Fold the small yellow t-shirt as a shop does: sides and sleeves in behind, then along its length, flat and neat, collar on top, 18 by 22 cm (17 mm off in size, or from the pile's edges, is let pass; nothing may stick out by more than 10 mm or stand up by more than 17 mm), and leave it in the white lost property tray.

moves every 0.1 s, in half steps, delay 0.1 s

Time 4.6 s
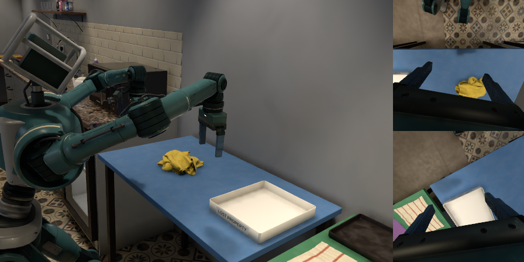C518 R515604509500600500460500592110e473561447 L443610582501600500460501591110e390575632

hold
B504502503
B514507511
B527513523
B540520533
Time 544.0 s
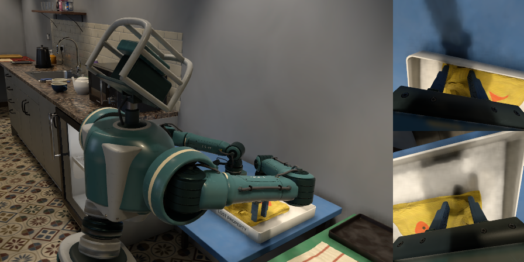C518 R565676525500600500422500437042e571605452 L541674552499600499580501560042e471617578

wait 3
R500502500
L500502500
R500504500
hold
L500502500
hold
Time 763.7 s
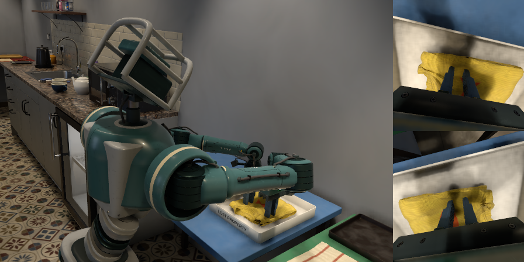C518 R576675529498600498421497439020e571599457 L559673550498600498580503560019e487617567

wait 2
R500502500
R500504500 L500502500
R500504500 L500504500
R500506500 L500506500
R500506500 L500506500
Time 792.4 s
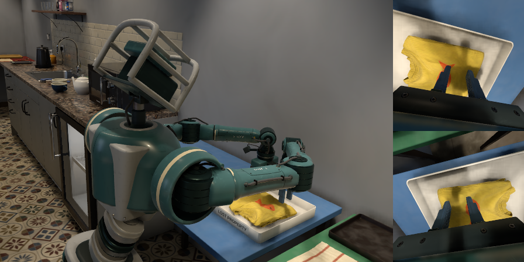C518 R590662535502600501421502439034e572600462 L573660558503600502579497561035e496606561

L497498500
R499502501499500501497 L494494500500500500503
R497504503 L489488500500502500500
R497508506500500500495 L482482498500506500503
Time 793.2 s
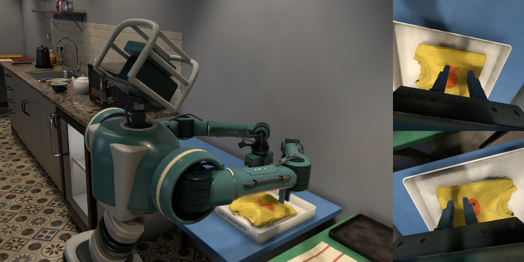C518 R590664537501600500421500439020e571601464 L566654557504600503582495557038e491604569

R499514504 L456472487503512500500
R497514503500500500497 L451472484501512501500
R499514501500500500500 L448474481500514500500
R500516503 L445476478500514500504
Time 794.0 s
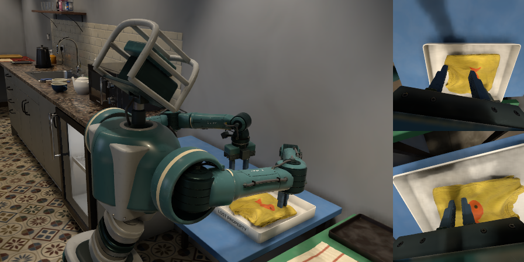C518 R589670538500600499421500439014e569604466 L546643549506600505591493540046e477602581

R500518500 L456490478500510500500
R500516500 L459492478501510499500
R500514500 L466494483501508499500
R500512500 L472496485500506500500
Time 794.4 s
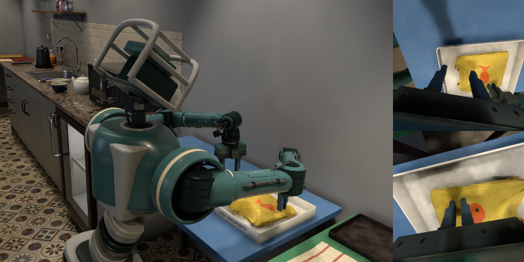C518 R589673538500600499421500439011e569606467 L537641545507600505594492533049e473601584

R500508500 L482498490501504501500
R500506500 L490498493
L496498496500502500500
hold
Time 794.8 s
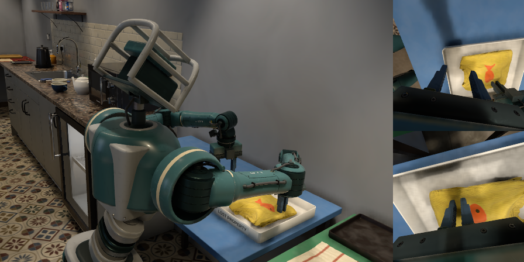C518 R589675538500600499421500439011e569607467 L533641543507600506595492531049e471601585

hold
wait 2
R500502500
R500506500
R500510500
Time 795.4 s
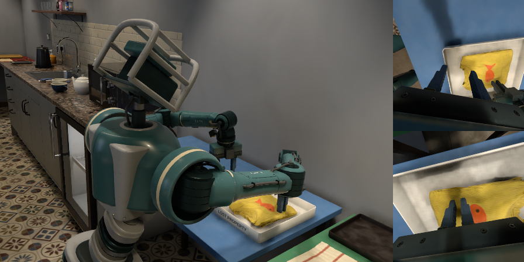C518 R589675538500600499421500439011e569607467 L533641543507600505595492530049e471601586

R500512500
R500514500
R500514500
R500514500
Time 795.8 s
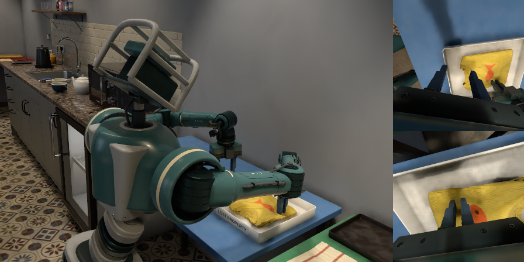C518 R589677538500600499421500439011e568608467 L533641543507600505595492531049e471601585

hold
L501502501
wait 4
R500512500
R500506500
R500498500
R501486499
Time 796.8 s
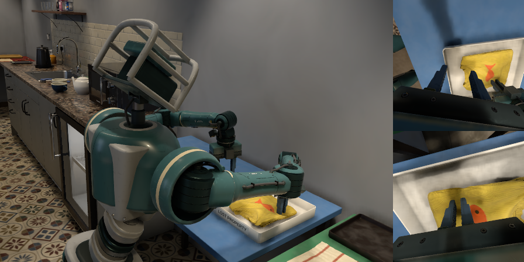C518 R589677538500600499421500438011e568608467 L533641543507600506595491530049e471601586

R501472499
R499458499501500501500
R497452497
R490450490501500499500
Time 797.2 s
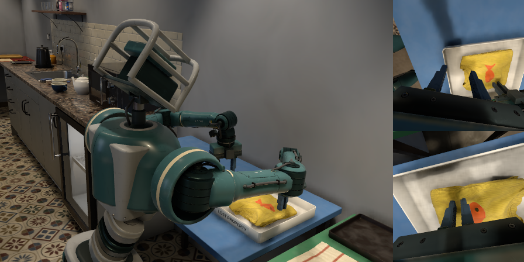C518 R589671538500600500421500438011e569606466 L533641543507600505595492531049e471601586

R482448484501498499503
R472450474501496499500
R468454470501494499500e520472455
R466462468e517474461
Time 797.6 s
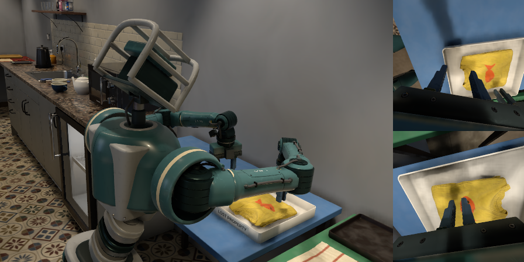C518 R586661535501600501422501437014e573601460 L533641543507600505595492530049e471601586

R468468470501496499500
R472476471501496499500
R476482476500496500500
R482488481500496500500
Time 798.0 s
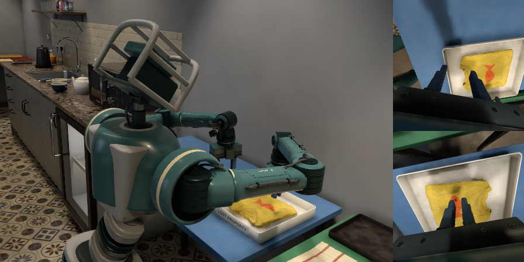C518 R579654528502600502424503435014e576597452 L533641543507600505595492531049e471601586

R489492489
R494496494
hold
hold
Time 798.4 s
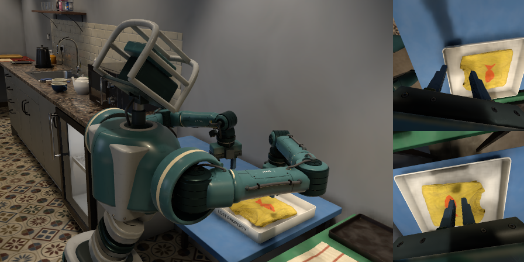C518 R576652526502600503425503434014e577596449 L533641543507600505595492531049e471601586

hold
R497498497500500500503 L499500499
R494496494500498500508 L496498499500500500504
R492490489 L493496498
R489484483499496499516 L490494498500502500505
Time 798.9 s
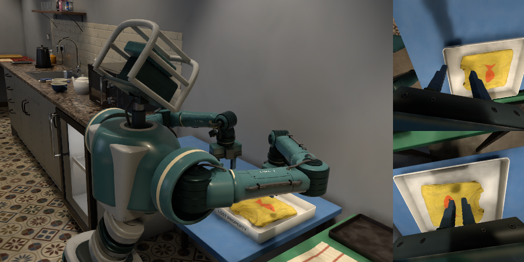C518 R576652525502600502426503433014e577596448 L533641543507600505595492530052e471601586

R485478476500494497500 L487494498500504500500
R479476470500492497521 L483492497501504501504e491486506
R476474464501492499500 L480490497501504501500e491480506
R474474464501490499513e505482468 L479490495500504500505
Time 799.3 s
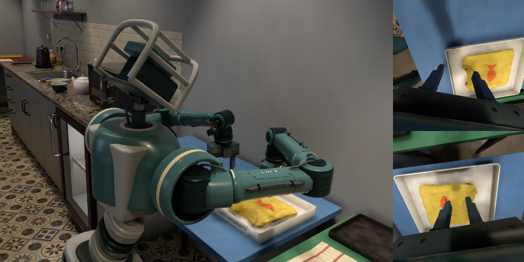C518 R573648520504600503428505430035e578594444 L530639542507600506595492529061e470600586

R472474463500490497500 L479492495499504501500
R469474460500490497512 L477490497500504500506e486488508
R468476456499490499500 L476492495500506500500e486488508
R468476453500490500511 L475490494500506500505
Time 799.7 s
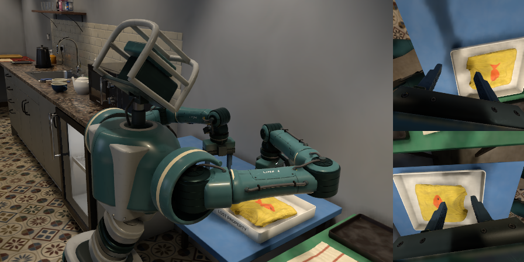C518 R567642513505600504433506426057e579590437 L526637541507600506596492526072e467597588

R468480453500490500500 L475490494500506500500
R469482454499490499509 L476490495500504500505
R469484457499490499500 L479490495501504501500e490488504
R469486460499490499507 L479492495500504503504e490482504
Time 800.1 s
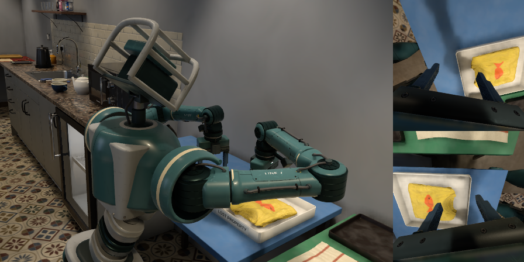C518 R560638503506600504439507421077e579588429 L520635540507600506597492522082e464596589

R471488461500492500500 L479494495499504501500e487486504
R474488464501492499505 L480494497500504500503
R476494467500494500500 L483496497500504500500
R482494473499494499500 L487494496500504500500
